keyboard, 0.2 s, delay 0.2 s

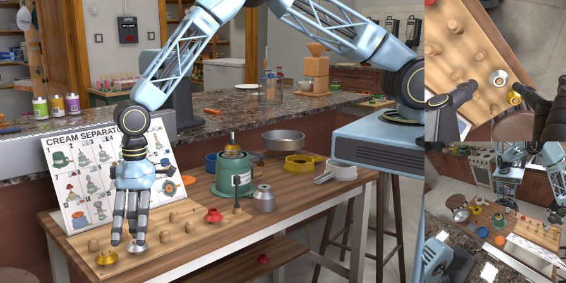R -202 492 954, 0 100 -3, -4 -3 -100, 73, tips 0 -49 176, 30 125 157, 0 47 178, -30 122 159. Base. Camera 573, -1 28 96, 100 3 0

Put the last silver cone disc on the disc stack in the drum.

> a1 s1
